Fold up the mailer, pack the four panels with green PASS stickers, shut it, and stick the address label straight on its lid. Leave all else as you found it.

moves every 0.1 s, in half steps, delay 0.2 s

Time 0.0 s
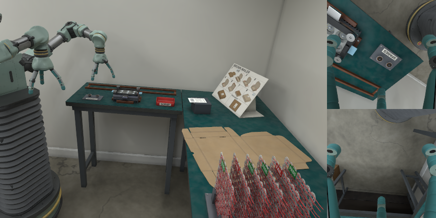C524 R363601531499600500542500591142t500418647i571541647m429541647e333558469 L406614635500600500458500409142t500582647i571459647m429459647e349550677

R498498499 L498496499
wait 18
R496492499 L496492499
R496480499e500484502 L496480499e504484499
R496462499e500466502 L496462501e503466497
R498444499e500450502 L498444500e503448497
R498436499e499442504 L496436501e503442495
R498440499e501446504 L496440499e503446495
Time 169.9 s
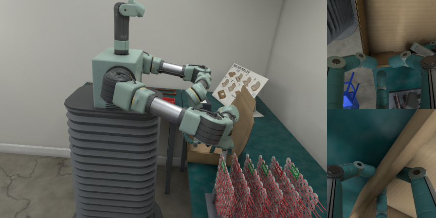C524 R576662478500599489507511599004t500481632i505502633m494503632e542588425 L546643484510599494591493541018t500520633i513493633m486492632e553582556

L502510481t500495500i496502500m504502500
L502510483t500495500i496502500m504503500
L502506489t500495500i496503500m504503500
Lt500495500i496503500m504503500
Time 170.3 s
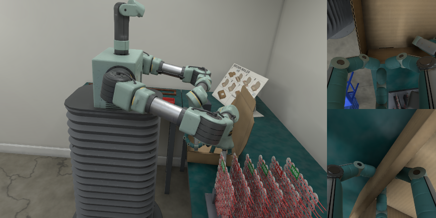C524 R576662478500599489507511599004t500481632i505502633m494503632e542588425 L546646480510599494591493541007t500514633i509495633m491494633e553584552

L498498500t500495500i496502500m504502500
Lt500495500
Lt500499499i498501498m502500498
Lt500497497i494503496m505503496
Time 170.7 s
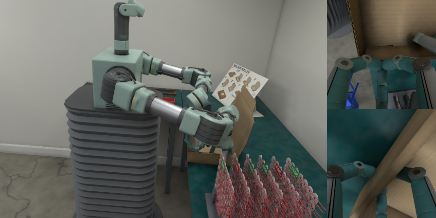C524 R576662478500599489507511599004t500481632i505502633m494503632e542588425 L547647479510599494591493541000t500509633i506497634m493497634e552584551

Lm506503496
hold
L499496502
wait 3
L499504502
L500510500
L500516500
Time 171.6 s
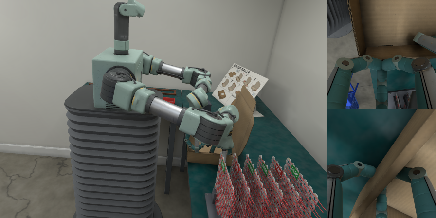C524 R576662478500599489507511599004t500481632i505502633m494503632e542588425 L547646479510599494591493541000t500508633i506497634m493497634e552584551

L498514500
L497514503
L499516502m505502497
L499520502i495502498
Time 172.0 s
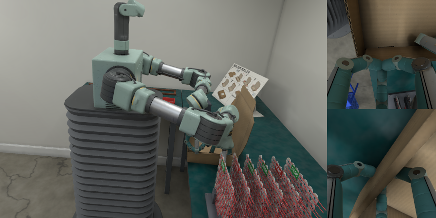C524 R576662478500599489507511599004t500481632i505502633m494503632e542589425 L547649479510599494591493541000t500508632i506498633m494497633e552585551

L499522502i496501498
Lm504502498
R499496502 Lt500498500m504502498
L498520500
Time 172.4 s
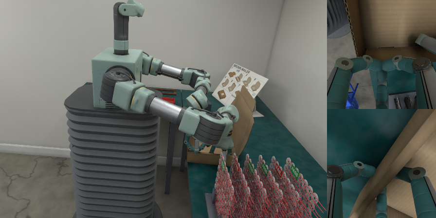C524 R576662478500599489507511599005t500481632i505502633m494504633e541589425 L547649479510599494591493541000t500508631i506498631m494497633e552586551

hold
Lt500499500i496500499
Lm503502498
hold
Rt500508496i487493488m513492489 L499518502t500499501i497500500m503502499
Rt500515491i479489478m520488479 L499510502t500506505i504495506m495497505
Rt500519487i475486471m524486472 L499500502t500523513i520486512m480488511
L499484502t500534515i529481513m469482513
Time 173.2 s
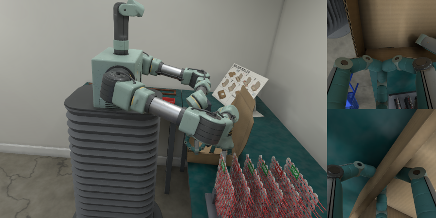C524 R576662478500599489507511599004t500482632i505502633m494504632e542589425 L547649479510599494591493541000t500509630i506498631m493497632e552586551

Rt500520487i474486470m526485471 L498468509t500533512i533479513m473484509
L503456532500496500500t500528506i534479510
L512444559500494500500t500507501m494496501
L525444589501490498500t500499500i505497501e514468583
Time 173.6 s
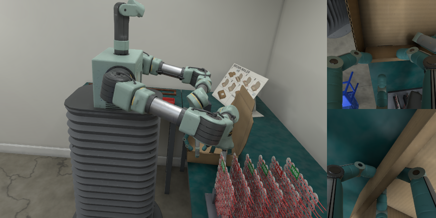C524 R576662478500599490507510599003t500483632i505502633m495504632e542589425 L547645480510599494591493542069t500544645i535479645m463480645e553583552

L534456609503490497500i495503500
R500498502 L541474622503490497500t500499500i493505500
R506498501500498500500 L546482625503492495500
R513498501500496500500 L550490626503496495500t500499501m501500500
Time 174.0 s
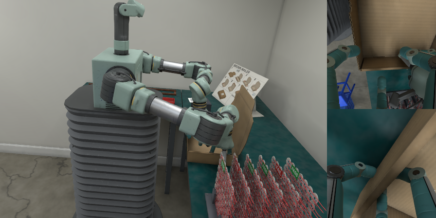C524 R576662478500599490507510599003t500483632i505502633m495504633e542589425 L553637497512599496588491547073t500544645i540476646m462479646e555577569

R516498500498494500500 L550492626505496495500t500499500
R516496500498494500500 L552494625505498495500
R514496499498494500500 L552494623505498495500
L552496623503498495500
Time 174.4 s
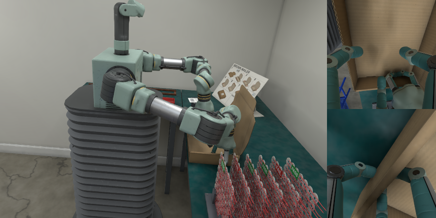C524 R579662478500599490505510599003t500483632i505502633m495504633e542588426 L562636519515599498586488549070t500543646i538478646m463479646e553574590

L552496623503498495500
L553496621503498495500
L554498617503498495500
R498498500 L560502599503498495500
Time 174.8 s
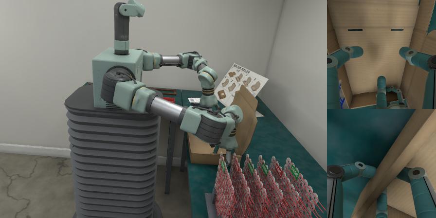C524 R580662478500599490503510599003t500483632i505502633m495504633e542588426 L572635541518598500585485550070t500543645i538478646m463479646e546573609

L565506575503496495500
L572510545503498495500
L572514524503498495500
L562512510501498496500
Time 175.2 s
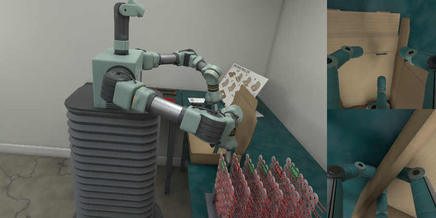C524 R580662478500599490503510599003t500483632i505502633m495504633e542588426 L584637555520598501584482551070t500543645i538478646m463479646e541573618

L546510503501498496500
L525504500
hold
L500498500
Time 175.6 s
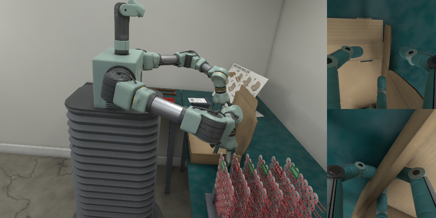C524 R580662478500599490503510599003t500483632i505502633m495504633e542588426 L594639557522598502583480551070t500543645i538478646m463479646e543574615

hold
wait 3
L497496497
R498498499
hold
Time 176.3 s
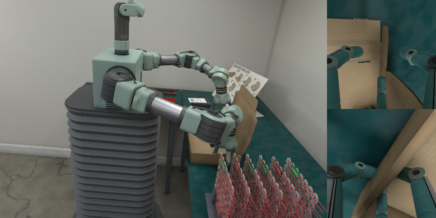C524 R580662478500599490503510599003t500483632i505502633m495504633e542588426 L594639557522597502583480551070t500543645i538478646m463479646e543574615

hold
B499500500
L498498499 B490500500
B476500500
B464500500
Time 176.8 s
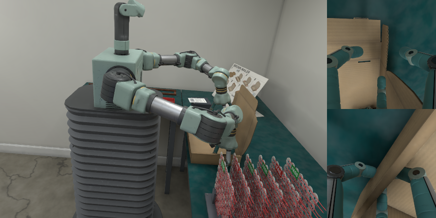C524 R580662478500599490503510599003t500483632i505502633m495504633e541588426 L594639557522597502583480551070t500543645i538478646m463479646e542574615

B462501500
B471501500
hold
hold
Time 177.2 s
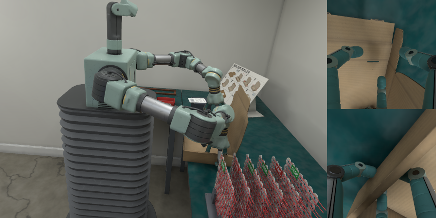C524 R566661478500599490503510599003t500483632i504502633m495504633e528588427 L579638557523597502583479551070t500543645i538478646m463479646e529574616

hold
hold
Rt500520485
hold
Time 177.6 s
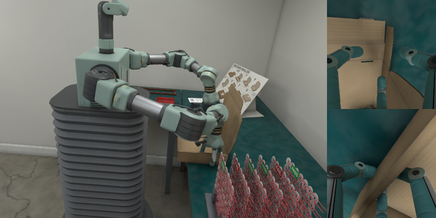C524 R566662479499599490503510599003t500483632i505502633m495504632e528588427 L581640557522598502583480551070t500543645i538478646m463479646e529574615

hold
hold
hold
hold
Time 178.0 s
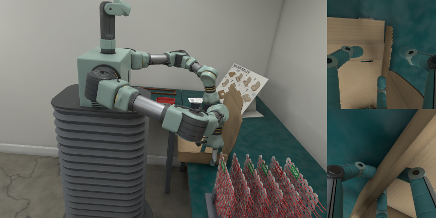C524 R565662479500599490503510599003t500483632i504502633m495504633e527588427 L579639557523597502583480552070t500543645i538478646m463479646e528574615

hold
hold
R496496499500500500500t500513491i482490483m517489484
R495494497t500502499i496498498m504498498
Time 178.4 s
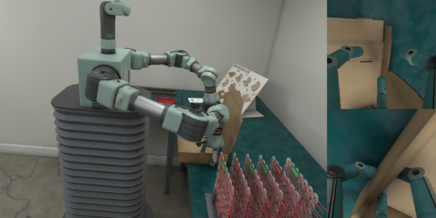C524 R565662479500599490503510599003t500483632i505502633m495504633e527588427 L579639557522597502583480551070t500543645i538478646m463479646e528574615

R495492497500502500500t500499500i501500500m499500500
R495490495t500498500i502501500m498501500
R495490495502504500500t500497499i502501499m498502499
R493490496t500495499i507503499m494504499
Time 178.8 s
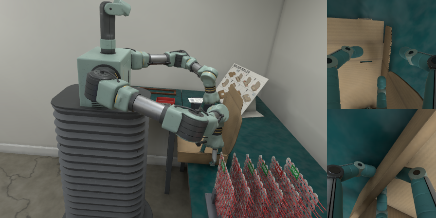C524 R565662478500599490504510599007t500481633i506503634m493504634e527588426 L579639557522597502583480551070t500543645i538478646m463479646e528574615

R491490498t500486500i519510498m485508499
R490490500502502500500t500485505i526515501m479511503
R488492503504502499500t500479513i526515512m475513513 L500498498
R486492503t500482513i516510512m483510512 L501502496
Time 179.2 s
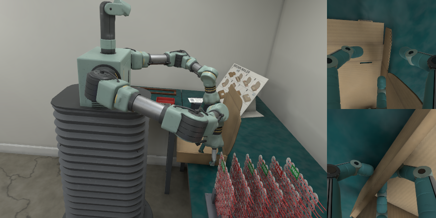C524 R564660478500600491505509599029t500471633i517509633m484510633e527587425 L579639557522597502583480551070t500543645i538478646m463479646e528574615

R485494506504500501500t500490508i510506510m487507509 L502504491
R483498506t500500502m492505504 L503508487
R483500506502500501500i506504504m493505503 L505510486
R483502506502500500500i506504502m495505502 L507512484502498500500
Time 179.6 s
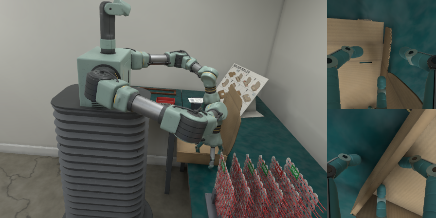C524 R562659479500600493506507600072t500452646i536521645m464520645e526587423 L580640556522597502583480551070t500543645i538478646m463479646e529575614

R483502506t500499500i506504502m496505502 L507512486
R481502507i506503501 L507510484
R481500507i506503501 L505512485
R481498507i506503501m501502500 L505512485
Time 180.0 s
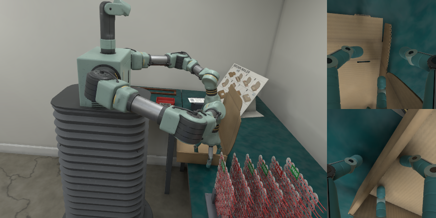C524 R560658480500600495506505600076t500454646i538522647m458523647e525588422 L581642554522597503583479552070t500543645i538478646m463479646e531576611

R483496506 L503510487
R485492506m503499499 L504506489
R487490505m503498499 L501502494
R487490505i499499499m502498499 L499500496
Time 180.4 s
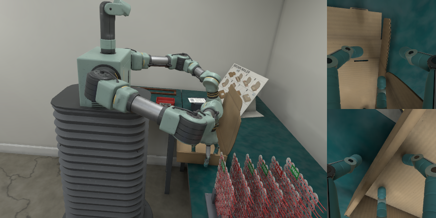C524 R557658481500600495506505600081t500454647i543525648m458526648e525588422 L582645551522597503583479552070t500543645i538478646m463479646e532578608

R488496503i497498499
R490504502i496498499 L498498499
R492514500m500499500
R494518499 L498498499502500500500
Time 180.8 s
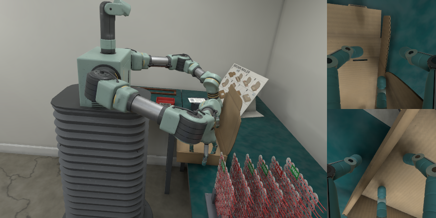C524 R556657482500600495506505600078t500454647i542524647m460524647e525587422 L582645551522597503583479552070t500543645i538478646m463479646e532578608

R496516499
R498518499
L500498500
hold
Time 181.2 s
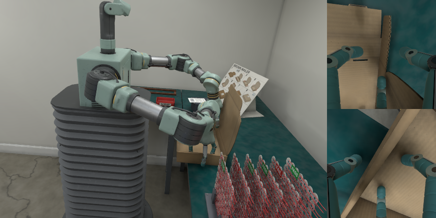C524 R555658482500600495506505600077t500454647i540523646m459522646e525589422 L582645551523597504583479552070t500543645i538478646m463479646e532578607

Rm501501501
Rm501502501
hold
hold
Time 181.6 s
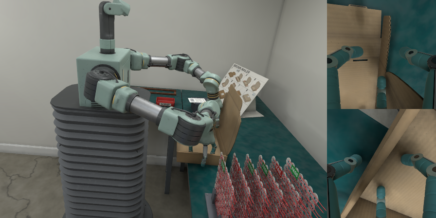C524 R555659482500600496506504600076t500454647i541522646m460522646e525589422 L582645551523597504583479552070t500543645i538478646m463479646e532578607

Ri498502502 L499506496
R495516497 L498518492
Rm500503501 L498540492
L495552495
Ri498503502 L478546503
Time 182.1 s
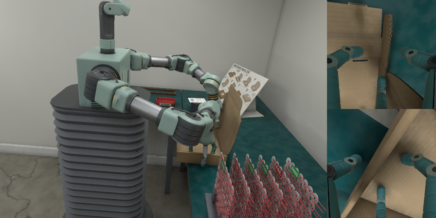C524 R555658482500600496506504600076t500454647i541522646m460522646e525589422 L582648550523597504583479552070t500543645i538478646m463479646e533580606

Rm501503501 L459528508
L438510507
L429500496
L428494476
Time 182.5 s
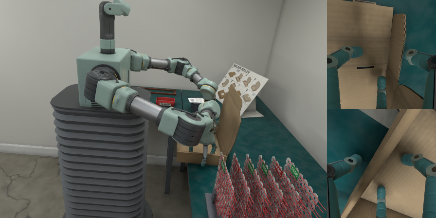C524 R555658482500600497506503600076t500454647i540523646m460523646e525589422 L577655550523597504583479552071t500543645i538478646m463479646e531584609

Ri498503502m501503501 L436494458
L451494440500502500500
Ri497503502 L465496430
L484496424
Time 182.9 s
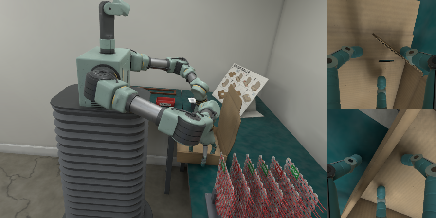C524 R555658482500600496506504600076t500454647i540523647m460523647e525589422 L565654545523597504583478552071t500544646i538478646m463479646e531584608

L502498423t500498500
L526500428
Ri498503501 L539502437
Rm502503501 L542502453
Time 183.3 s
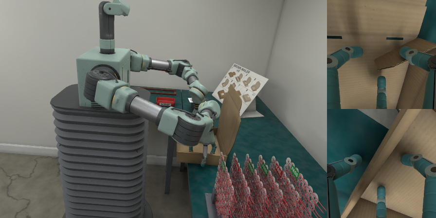C524 R555658482500600497506503600077t500454647i540523647m460523647e525589422 L565654532523597504583478551070t500543646i538478646m463479646e535585597

L534502471
L520500487
Ri497503501
Lt500501500
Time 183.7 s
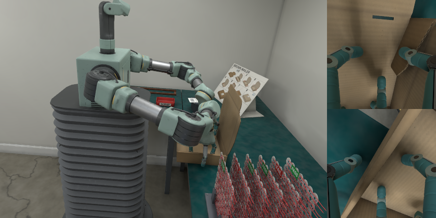C524 R555658482500600497506503600077t500454647i540523647m460523647e525589422 L571655525523597504583479551070t500542646i538478646m463479646e537586589

L500498500
hold
Rm501503500 Lt500501500
hold
Lt500501500
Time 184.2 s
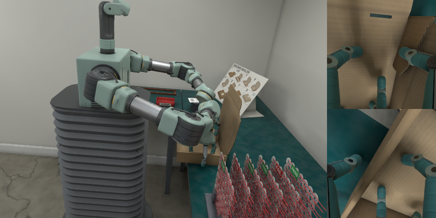C524 R555658482500600497506503600077t500454647i540523647m460523647e525589422 L571655525523597504583478551070t500542645i538478646m463479646e537586589

Ri497503501
L500498502t500501500
hold
Rm502503501 L501500504t500501500
hold
L500500502
Lt500502500
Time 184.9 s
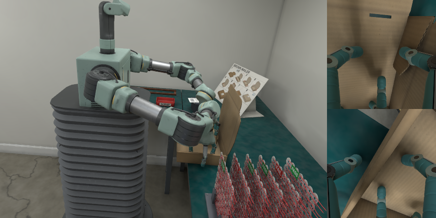C524 R555658482500600497506503600077t500454647i540523647m460523646e525589422 L571655525523597504583478551070t500542645i538478646m463479646e537586589

hold
Ri497502501 L495498505
L486498511
L475488522
Ri496502501 L463472534
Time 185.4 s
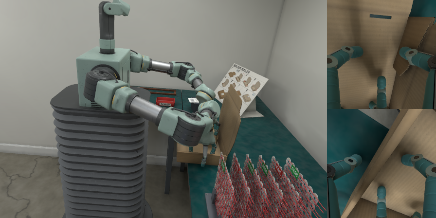C524 R555658482500600497506503600077t500454647i540523646m460523647e525589422 L571655526523597504583478551071t500544645i538478646m463479646e537586590

Rm502502501 L460450540
L458430539499500502500t500499500
L458430532496500507500
L453448526495502514500
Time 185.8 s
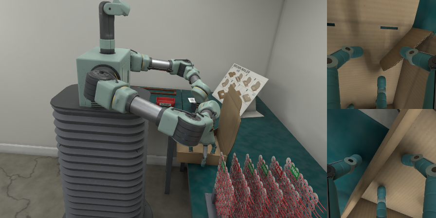C524 R555658482500600497506503600077t500454647i540523646m460523647e525589422 L564648532523597503583478551071t500544645i538478646m463479646e536581598

L446474523494504518500
Rm502502500 L443488522492506518500
L436494523492506518500
L428498527493506516500
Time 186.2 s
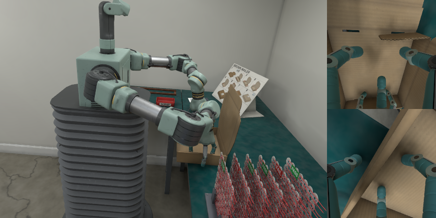C524 R555658482500600497506503600077t500454647i540523646m460523647e525589422 L555641536515599499586488550070t500543645i538478646m463479646e533578605

L420502544496506511500
L417506567499508506500
L427512581
Rm503502501 L445522581500506502500
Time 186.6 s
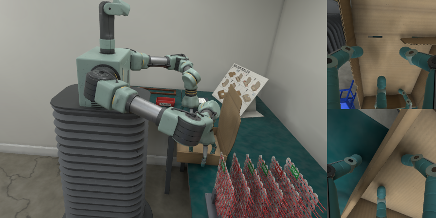C524 R555658482500600497506503600077t500454647i540523646m460523646e525589422 L542641543508600496588495547070t500543645i538478646m463479646e528580615

Ri496502501 L467538561
L486554534
Rm503503501 L514552509500502500500
L550534496
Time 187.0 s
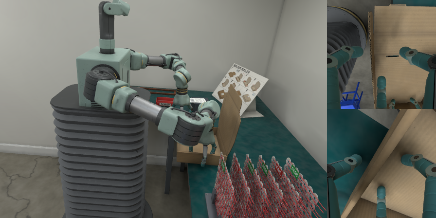C524 R555658482500600496506504600077t500454647i540523646m460523647e525589422 L534647555507600496589496545070t500543645i538478646m463479646e521583626

L576510482
L583496468
L571492446500502502500i499501499e545486438
Ri495503501 L552492426500508502500e549490422
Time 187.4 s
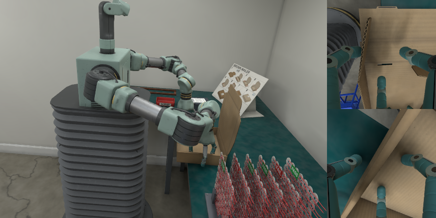C524 R555658482500600496506504600076t500454647i540523646m460523647e525589422 L545652553507600496590496544071t500543645i539477646m463479646e523585622

L526492412501514504500i498502499
L498494404501520506500
L472494410502522508500i497501500
Rm503503500 L448498418500524510500
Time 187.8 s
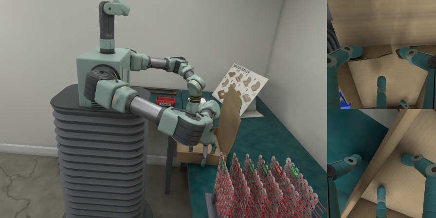C524 R555658482500600496506504600077t500454647i540523646m460523647e525589422 L551651539504600496593498538071t500543645i539479645m463479646e531584608

L442498438500520510500
L454500462500514508500
L474500484
L489500496i499499500
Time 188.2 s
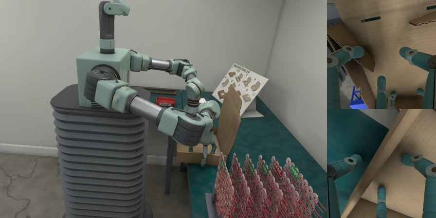C524 R555658482500600497506503600077t500454647i540523646m460524646e525589422 L542651527498600497597503526069t500543645i536480645m463479646e535584598

hold
Rm502501501 Li500498500
Li500497500
Rm501500501 Li501497500
L498498500500500500500i501496500
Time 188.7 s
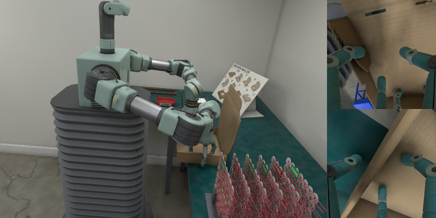C524 R555658482500600497505503600076t500454647i540523646m461524646e525589422 L541651526497600497597504525068t500543645i536480645m463479646e535585597

hold
Rm500499501 L503498503t500494494i494502490m507504490
Ri496503502 L514498509t500489490i491504488m510506487
L529488518t500489489i492505490m509505489
Rm500499501 L539472528t500489495i494504499m506503499
Rm500499501 L535456543498504499500t500488495i485509494m515509495
L515452564493510496500t500482491i475514485m525514486
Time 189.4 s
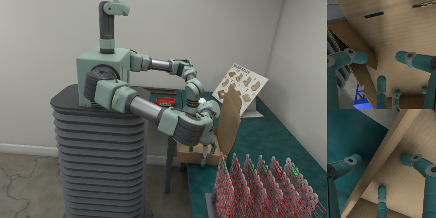C524 R555658482500600497505503600076t500454647i539523647m461524647e525589422 L544650528497600497597504525046t500531635i527485634m473485634e535583599

R497518497496500499500m500498501 L490464587489518490500t500510503i503498498m497498498
Ri497504501 L467486604484526485500t500510501
Rm499498501 L458504611481534482500t500507503i513492507m487493506
L456512607479536480500t500501498i507496502m493496502
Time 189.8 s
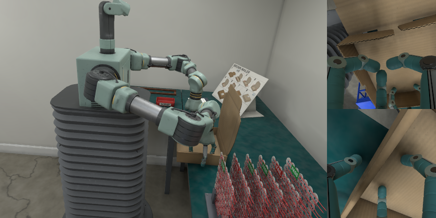C524 R555658482500600497505503600076t500454647i539523647m461524647e525589422 L546643539500600493598502518023t500525633i514492628m485491629e528579615

L464512599477538483500i503498501
Rm499498501 L474512588477536483500
Ri498504501 L482522580476536485500t500501500
L490536570474534486500
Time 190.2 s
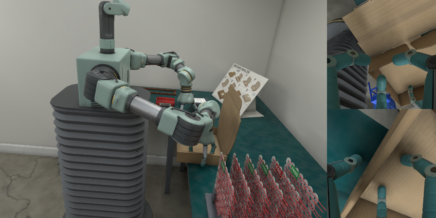C524 R555658482500600497505503600076t500454647i539523647m461524647e525589421 L540645558508597479600491496042t500529632i525485633m475485633e509581638

Rm499498500 L495544557475530490500
R499518496i499505501 L498540544477524491500
L500528527484516493500
L501514512
